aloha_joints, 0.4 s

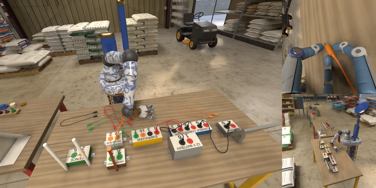R joints -32 67 -25 99 78 79 13, 392 272 17, -43 68 -59, 32 -50 -81, 25, tips 0 -22 147, 18 7 146, -19 7 145. Torso joints 581. Base. Camera 1080 132 714, -80 8 -60, 15 99 -6
[-0.566, 1.167, -0.430, 1.724, 1.358, 1.379, 0.221, 0.18, 0.000, -0.022, 0.147, 0.018, 0.007, 0.146, -0.019, 0.007, 0.145, 0.581, 0.000, 0.000, 0.000]

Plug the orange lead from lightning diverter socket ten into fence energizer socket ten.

[-0.567, 1.174, -0.426, 1.720, 1.361, 1.375, 0.221, 0.12, 0.000, -0.016, 0.146, 0.013, 0.008, 0.145, -0.013, 0.008, 0.145, 0.581, 0.000, 0.000, 0.000]
